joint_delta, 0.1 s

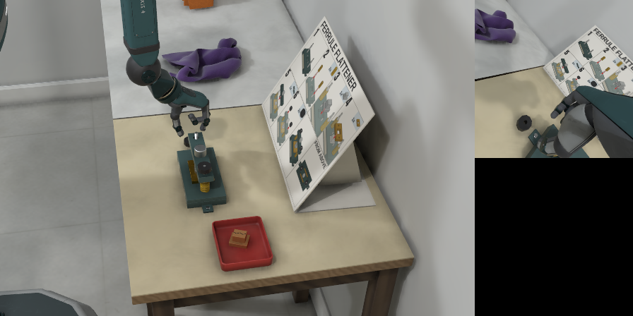R joints -17 74 105 -37 0, 521 161 75, 0 0 -100, 95 30 0, 26, tips 15 18 124, 15 75 125, 6 44 74. Torso joints 899. Base. Camera 470 -1228 1129, 9 77 -64, 99 -10 2

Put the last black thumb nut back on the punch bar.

R474544455496502499t500500500m500500500 B500500500
